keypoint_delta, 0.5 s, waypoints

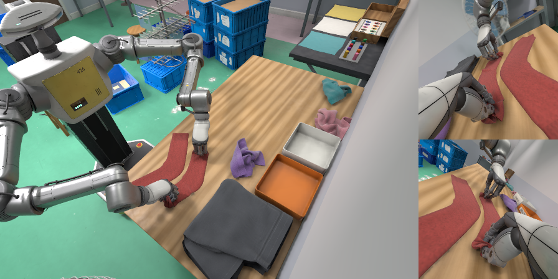R -225 786 351, 4 100 3, 78 -5 62, 5, tips 18 43 131, 25 63 134, 6 66 134, -11 64 132. L -97 780 568, 0 100 -7, 7 7 99, 0, tips 18 -49 133, 25 -62 136, 6 -59 136, -11 -54 131. Base. Camera 1601, -5 78 63, 100 7 0

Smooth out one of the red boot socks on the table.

R503500502506500505498500499t500508498i499495498m500497499r500498500 L500500500t501487494i498512496m500505498r500500500 B500500500
